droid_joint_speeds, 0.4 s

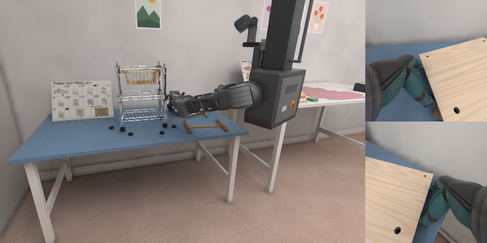R joints 79 45 -93 55 110 -35 9, 740 -338 16, 3 42 -91, 100 -5 1, 55, tips 11 -1 124, 13 94 125, 6 43 74, -10 40 66. L joints 70 12 -71 50 64 -45 42, 753 11 27, -3 -43 -90, -100 4 1, 59, tips 10 5 123, 12 -94 125, 6 -44 74, -10 -40 66. Torso joints 66. Base. Camera -452 1067 529, 68 -64 -34, -68 -73 2

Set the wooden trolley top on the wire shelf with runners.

[0.05, -0.01, -0.10, 0.00, 0.07, 0.03, -0.02, 0.44, 0.009, 0.002, 0.002, 0.005, 0.000, 0.002, 0.000, 0.000, 0.000, 0.000, 0.000, 0.000, 0.00, -0.01, 0.00, -0.01, 0.00, 0.00, 0.00, 0.54, 0.012, -0.014, 0.002, 0.005, 0.000, 0.000, 0.000, 0.000, 0.000, 0.000, 0.000, 0.000, 0.000, 0.000, 0.000, 0.000]
